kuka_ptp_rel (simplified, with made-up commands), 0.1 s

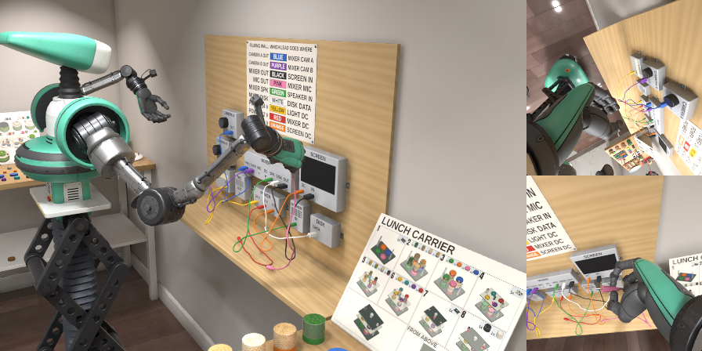R joints 25 48 44 84 73 -101 18, 421 -538 383, 26 71 -65, 94 -34 0, 0, tips 16 35 107, 25 55 108, 7 45 62, -10 43 56, -22 42 51. L joints -21 83 44 120 117 -75 134, 406 253 408, 35 -91 -21, -10 -25 96, 20, tips 15 -29 124, 21 -64 125, 4 -65 125, -12 -65 122, -28 -67 109. Torso joints 389. Base. Camera -336 -1672 737, 50 82 -28, 85 -52 1

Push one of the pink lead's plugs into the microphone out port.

R: PTP_REL {A1 1.80, A2 1.58, A3 -0.79, A4 0.25, A5 0.90, A6 0.17, A7 3.76}
R: GRIP(0.3)
L: GRIP(20.3)
